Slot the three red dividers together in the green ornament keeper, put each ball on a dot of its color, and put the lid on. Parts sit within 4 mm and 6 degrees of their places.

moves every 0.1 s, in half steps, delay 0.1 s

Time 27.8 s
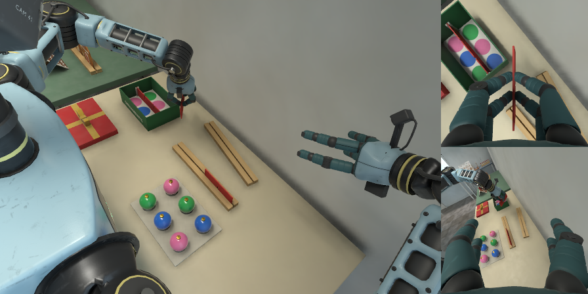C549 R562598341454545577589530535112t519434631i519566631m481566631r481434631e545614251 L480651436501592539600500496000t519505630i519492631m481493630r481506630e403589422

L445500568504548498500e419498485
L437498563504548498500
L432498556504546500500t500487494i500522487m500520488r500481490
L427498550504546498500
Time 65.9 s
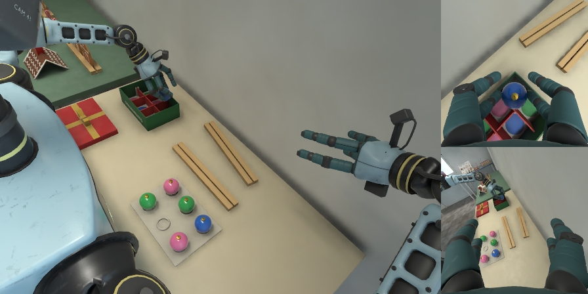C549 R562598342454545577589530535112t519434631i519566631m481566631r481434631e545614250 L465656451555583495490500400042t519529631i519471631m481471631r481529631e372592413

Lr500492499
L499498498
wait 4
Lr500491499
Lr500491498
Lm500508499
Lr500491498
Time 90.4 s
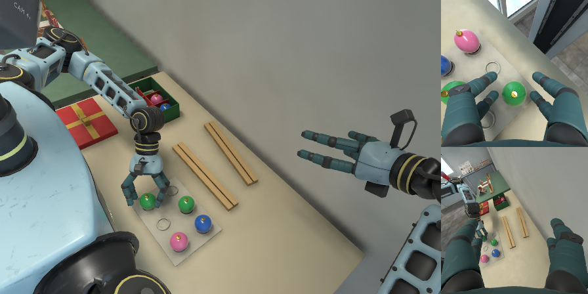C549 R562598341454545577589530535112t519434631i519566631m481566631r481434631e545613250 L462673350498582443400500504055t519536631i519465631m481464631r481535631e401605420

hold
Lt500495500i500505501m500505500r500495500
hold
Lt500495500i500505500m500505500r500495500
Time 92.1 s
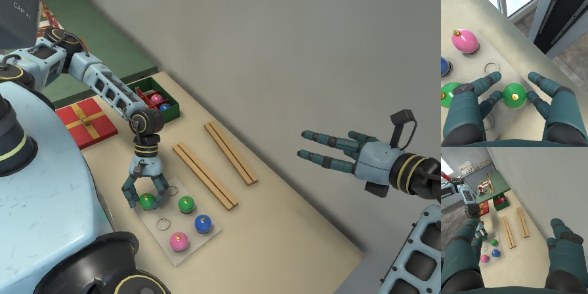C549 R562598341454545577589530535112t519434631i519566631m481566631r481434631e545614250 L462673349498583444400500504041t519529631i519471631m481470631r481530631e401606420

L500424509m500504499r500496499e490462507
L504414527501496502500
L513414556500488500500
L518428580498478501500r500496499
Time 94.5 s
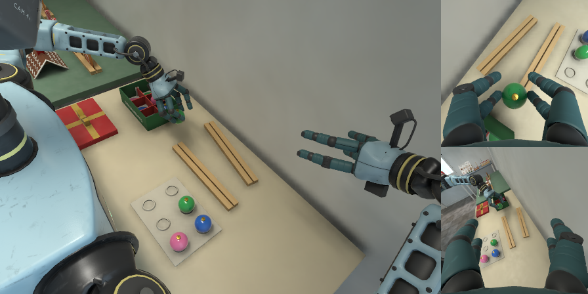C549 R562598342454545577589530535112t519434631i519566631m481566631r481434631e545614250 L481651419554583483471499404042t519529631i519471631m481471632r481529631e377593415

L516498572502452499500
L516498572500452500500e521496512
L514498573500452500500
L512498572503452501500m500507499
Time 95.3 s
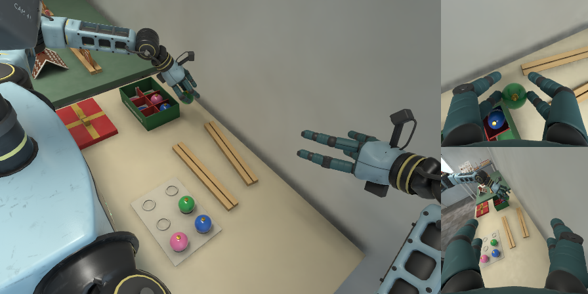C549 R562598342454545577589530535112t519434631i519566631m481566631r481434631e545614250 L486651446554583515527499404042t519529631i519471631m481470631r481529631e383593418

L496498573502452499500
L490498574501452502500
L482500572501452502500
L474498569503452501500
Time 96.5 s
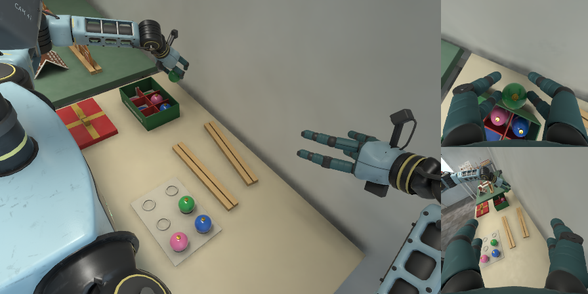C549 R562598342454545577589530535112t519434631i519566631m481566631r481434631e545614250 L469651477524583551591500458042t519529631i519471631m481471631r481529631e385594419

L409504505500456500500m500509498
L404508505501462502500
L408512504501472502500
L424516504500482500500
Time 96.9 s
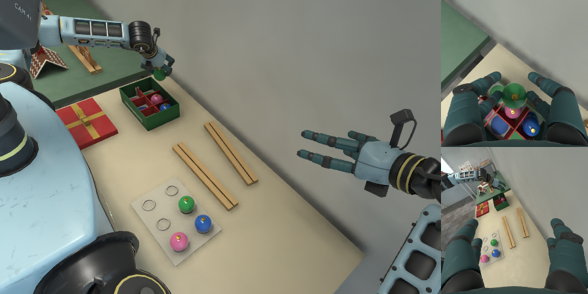C549 R562598342454545577589530535112t519434631i519566631m481566631r481434631e545614250 L453652478510582556599499483042t519529631i519471631m481471631r481529631e379593416

L445522503498492501500
L467520501r500491498
L484512499
hold
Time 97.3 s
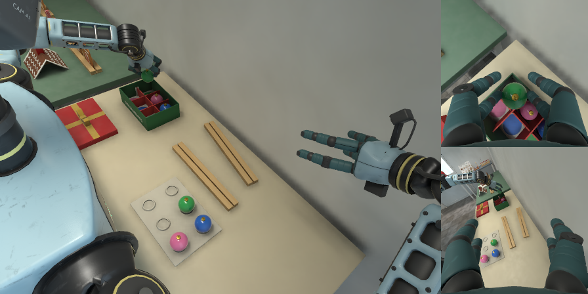C549 R562598342454545577589530535112t519434631i519566631m481566631r481434631e545614250 L443655479506583556600499491042t519529631i519471631m481471631r481529631e373593414

hold
hold
hold
Lr500491498
hold
hold
hold
hold
Lr500490498
L498498496
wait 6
L501516497
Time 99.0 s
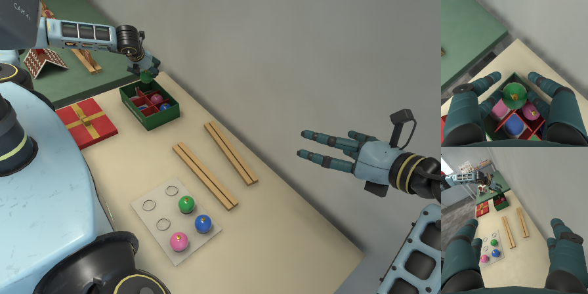C549 R562598342454545577589530535112t519434631i519566631m481566631r481434631e545614250 L442656479505583556600500491042t519529631i519471631m481471631r481529631e373593413

L501534497
L499550498
L499556498
L499550498
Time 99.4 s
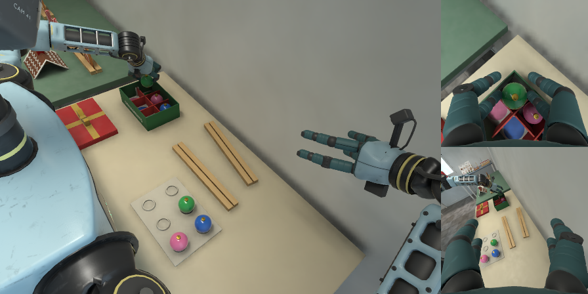C549 R562598342454546577589530535112t519434631i519566631m481566631r481434631e545614250 L442662479505583556600500491042t519529631i519471631m481471631r481529631e374594414

L499540498
L498524496
hold
hold
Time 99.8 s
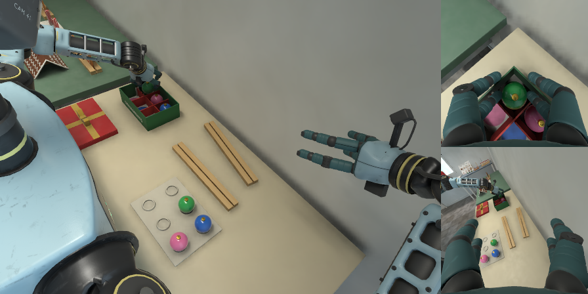C549 R562598342454546577589530535112t519434631i519566631m481566631r481434631e545614250 L442669479505583556600500491042t519529631i519471631m481471631r481529631e376595415

Lm500509498r500489498
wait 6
Lt500507500i500493500m500502498r500497498
Lm500501498r500499498
Lm500500499r500500499
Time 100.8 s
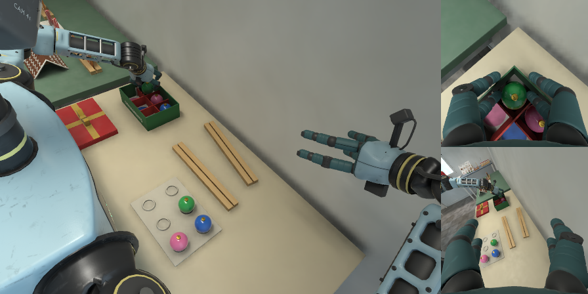C549 R562598342454545577589530535112t519434631i519566631m481566631r481434631e545614250 L442669479505583556600500491047t519532631i519469631m481470631r481529631e376595415

Lt500502500r500501499
Lm500499500r500501500
Lm500498500r500502500
Lm500497501r500503501
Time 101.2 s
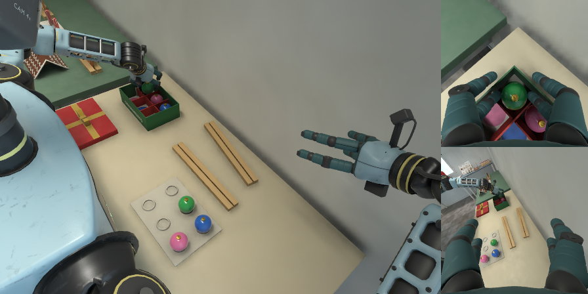C549 R562598342454545577589530535112t519434631i519566631m481566631r481434631e545614250 L442669479505583556600500491055t519536631i519465631m481469630r481531630e376595415

L500494496m500496501r500504501
L499490494r500504501
L500484491
L499480489
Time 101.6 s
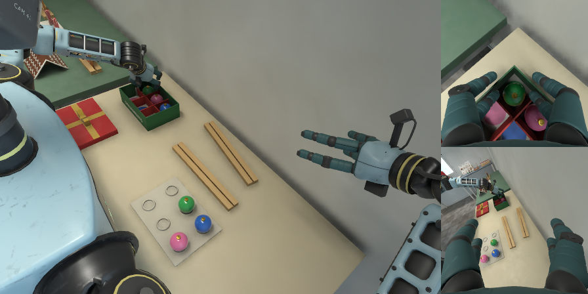C549 R562598342454545577589530535112t519434631i519566631m481566631r481434631e545614250 L442668479505583556600500491055t519536631i519465631m481466631r481534631e375595415

L499474489
L498476492
hold
hold
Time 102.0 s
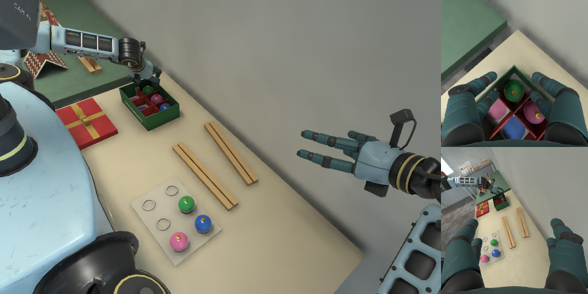C549 R562598342454545577589530535112t519434631i519566631m481566631r481434631e545614250 L442664477505583556600500491055t519536631i519465631m481465631r481535631e374594414

hold
L499498498
hold
L500494496
L504482491
L514468484m500499500r500501500
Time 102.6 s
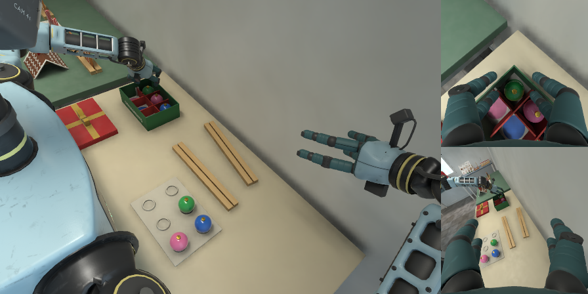C549 R562598342454545577589530535112t519434631i519566631m481566631r481434631e545614250 L442664477505583556600500491055t519536631i519465631m481465631r481535631e374594414

L537462470
L564464457e532496520
L590474444498498501500
L606482436
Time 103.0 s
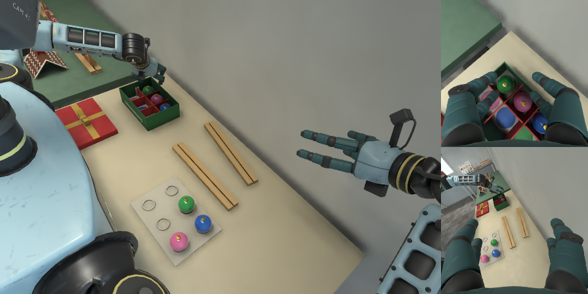C549 R562598342454546577589530535112t519434631i519566631m481566631r481434631e545614250 L449658472506583556600500491055t519536631i519465631m481465631r481536631e375594415

L616490428
L619494425497498499500
L615496418
L609498410497498499500e605508517
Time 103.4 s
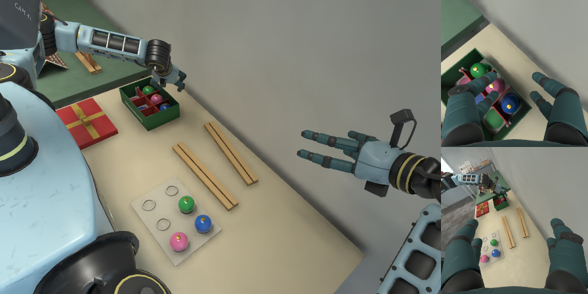C549 R562598342454546576589530535112t519434631i519566631m481566631r481434631e545614250 L469656460504584555600500492055t519536631i519465631m481464631r481536631e389595420

L597498400497500499500e601508510
L587498392496500500500e596508504
L575498382e589510498
L563498375497498499500e584512494
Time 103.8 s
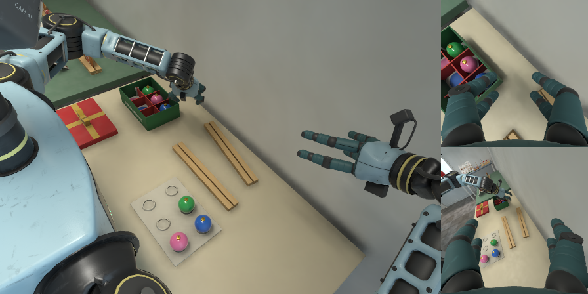C549 R562598342454545577589530535112t519434631i519566631m481566631r481434631e545614250 L486656442504585553600500493055t519536631i519465631m481464631r481536631e406596422

L547500367497498499500e580512489
L537500363e578512486
L524500360496498500500
L514500359
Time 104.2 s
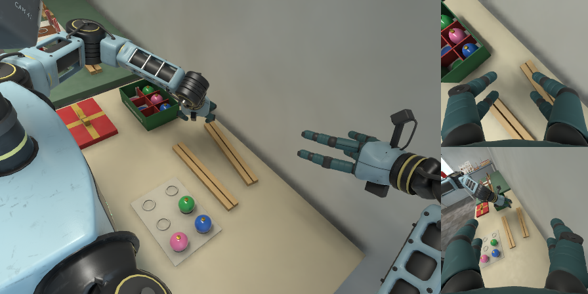C549 R562598341454545577589530535112t519434631i519566631m481566631r481434631e545613250 L494656419504585552600500494055t519536631i519465631m481464631r481536631e420598420

L505498359
L498498358496500500500e577498470
L492498359496498500500e582474468
L487500359e593450458
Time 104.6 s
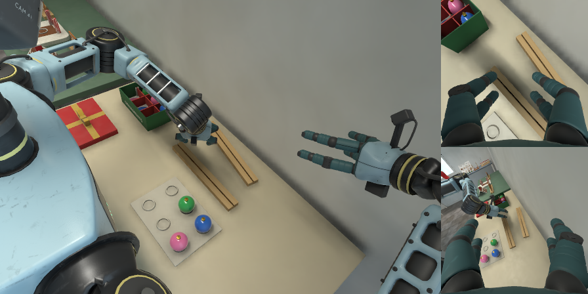C549 R562598341454545577589530535112t519434631i519566631m481566631r481434631e545614250 L495656395503586551600500494055t519536631i519465631m481464631r481536631e433600416

L487500359496498502500e598444446
L487500361496498502500e599442435
L486502364e595442421
L487504370496498500500e587444414
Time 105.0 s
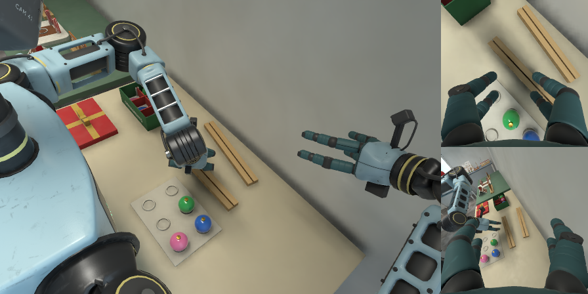C549 R562598341454545577589530535112t519434631i519566631m481566631r481434631e545614250 L493656370503586550600500495055t519536631i519465631m481464631r481536631e449592407

L487510386496498500500e572466417
L490514404
L492522435496498502500
L494524461
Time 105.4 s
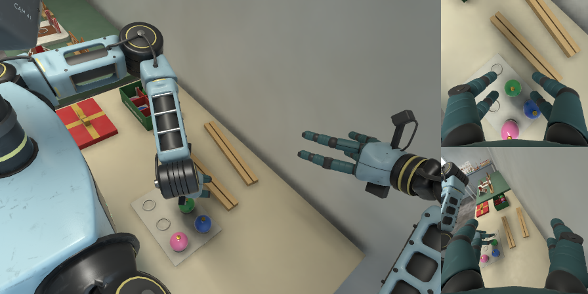C549 R562598341454545577589530535112t519434631i519566631m481566631r481434631e545613250 L491658351502587549600500496055t519536631i519465631m481464631r481536631e463585393

L496518482
L496510493497500499500
hold
hold
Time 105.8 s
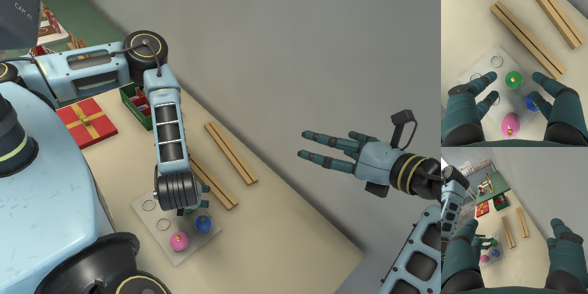C549 R562598341454545577589530535112t519434631i519566631m481566631r481434631e545613250 L491661347502588548600500496055t519536631i519465631m481464631r481536631e465588389

hold
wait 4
L495500503
hold
hold
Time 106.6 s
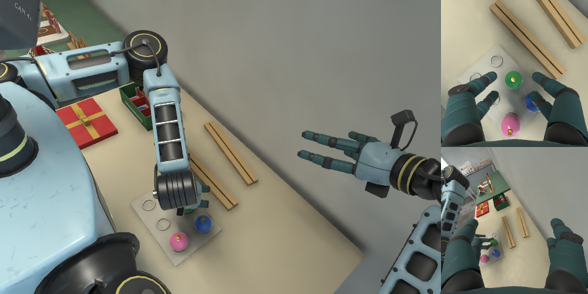C549 R562598341454545577589530535112t519434631i519566631m481566631r481434631e545613250 L490661348502588548600500496055t519536631i519465631m481464631r481536631e465588389

hold
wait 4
L496516511
L496534520
L496550529
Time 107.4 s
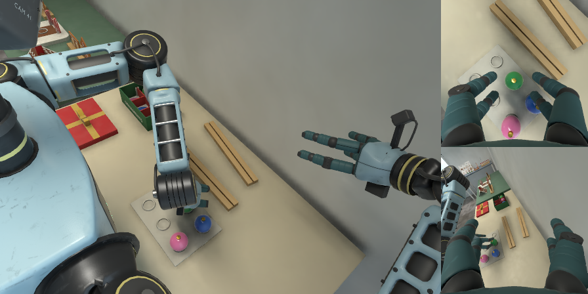C549 R562598341454545577589530535112t519434631i519566631m481566631r481434631e545613250 L490663349502588548600500496055t519536631i519465631m481464631r481536631e465588390

L497556530
L496550527
L497538521
L497522513
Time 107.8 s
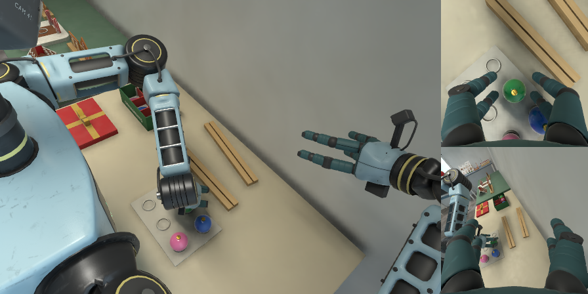C549 R562598341454545577589530535112t519434631i519566631m481566631r481434631e545613250 L490672354502588548600500497055t519536631i519465631m481464631r481536631e464592392

hold
hold
Lt500495500i500505500m500505500r500495500
hold
Lt500495500i500505500m500505500r500495500
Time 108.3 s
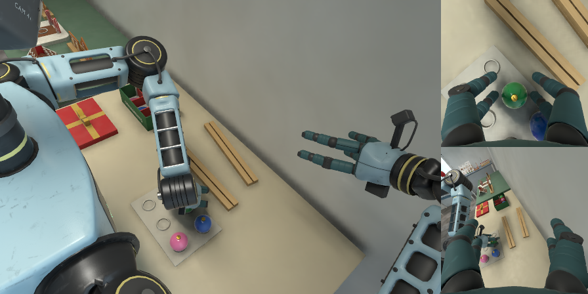C549 R562598341454545577589530535112t519434631i519566631m481566631r481434631e545613250 L490674355502588548600500496054t519535631i519465631m481465631r481535631e463593392

Lt500499500i500501500m500502500r500498500
Lt500497499i500505499m500505499r500494499
Lt500500501i500501500m500501500r500499500
Lt500497499i500505499m500505499r500495499
Lt500498500
Lt500497499i500504499m500506499r500494499
Lt500501501i500499501m500501501r500499501
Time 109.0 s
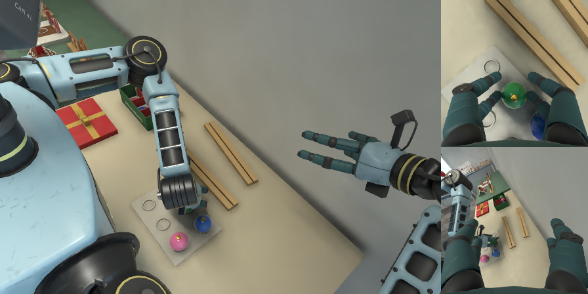C549 R562598341454545577589530535112t519434631i519566631m481566631r481434631e545613250 L490674355502588548600500496039t519528630i519473630m481470631r481530631e463593392

Lr500499500
hold
Lm500502500r500498500
Lm500503500
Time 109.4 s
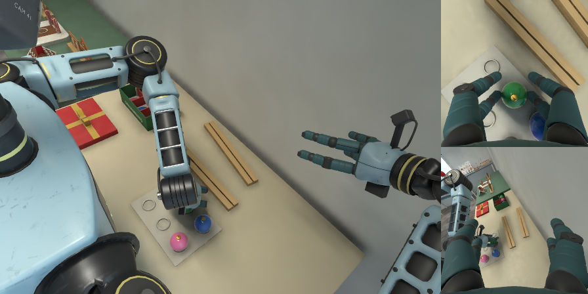C549 R562598341454545577589530535112t519434631i519566631m481566631r481434631e545613250 L490674355502588548600500496041t519529631i519472631m481469632r481530631e463593392

Lr500498500
L497490499m500503499
L497472499m500503499r500497500
L497446504
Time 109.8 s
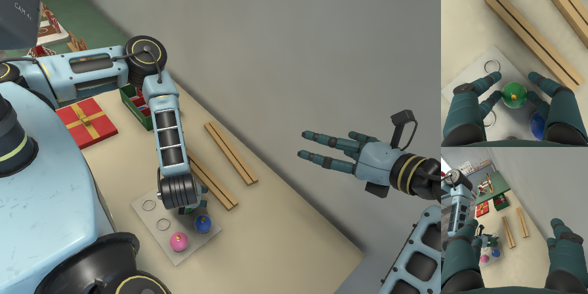C549 R562598341454545577589530535112t519434631i519566631m481566631r481434631e545613250 L490673355502588548600500496042t519529631i519471631m481470632r481530631e463593392

L493424508m500503499
L487416520500494500500r500496499
L479422535500484500500m500504499
L476438546501472502500
